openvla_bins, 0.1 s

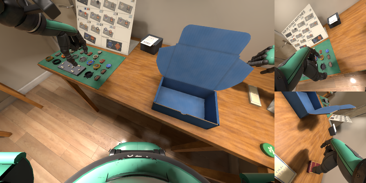R 516 -98 412, 12 19 97, -95 -26 17, 54, tips 14 0 124, 15 93 125, 6 43 74, -9 40 67, -21 39 59. L -220 -135 353, 0 57 82, -21 80 -56, 39, tips 15 -9 124, 15 -84 125, 6 -43 74, -10 -40 66, -22 -39 60. Base. Head 0 48. Camera 1273, 0 -56 -83

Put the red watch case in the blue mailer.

136 116 144 128 128 128 143 128 128 128 128 128 128 128 128 128 128 128 128 128 128 128 128 128 128 128 128 128 105 128 128 128 128 128 128 128 128 128 128 128 128 128 128 128 128 128 128 128 128
